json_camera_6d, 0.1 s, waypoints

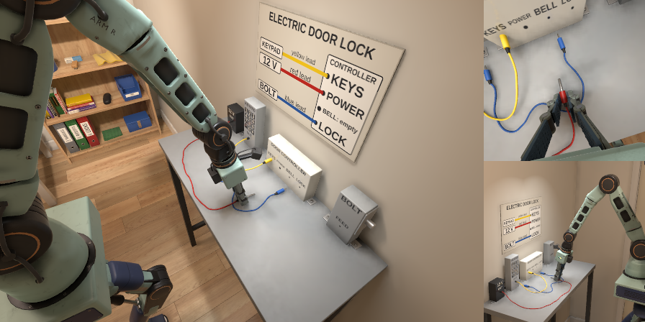R -2 108 744, 22 62 75, 44 62 -65, 17. Base. Camera 615, 0 -72 -69
{"arm": {"position": [-0.002, 0.108, 0.744], "rotation": [0.869, -0.476, 0.135, 0.441, 0.620, -0.649], "gripper": 0.017}, "base": [0.000, 0.000, 0.000]}

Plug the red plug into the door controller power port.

{"arm": {"position": [-0.003, 0.105, 0.743], "rotation": [0.869, -0.476, 0.136, 0.443, 0.624, -0.644], "gripper": 0.000}, "base": [0.000, 0.000, 0.000]}
